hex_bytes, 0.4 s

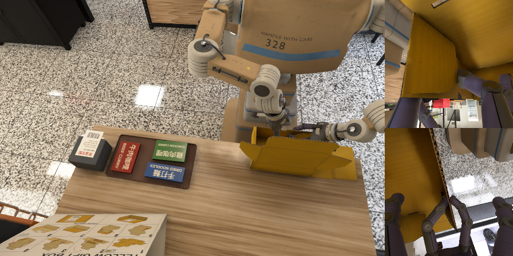R 277 802 444, 40 91 7, 35 -22 91, 126, tips 0 -74 146, 0 74 147. L 315 830 440, -57 73 38, -56 0 -83, 0, tips 0 9 145, 0 -6 145. Base. Camera 882, -7 86 50, 100 8 0

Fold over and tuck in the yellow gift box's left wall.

861791A0680881B7FB00A800800800800800800800800800800800800FFF80089B85D8007138A6800800800
